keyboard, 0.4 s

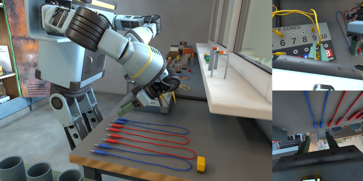R -47 299 658, -77 63 10, -13 -1 -99, 52. L 43 264 822, 51 77 -39, -62 2 -79, 11. Base. Camera 347, 1 32 95, 100 -2 0

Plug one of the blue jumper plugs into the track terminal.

L> a2 f3 k1 x11
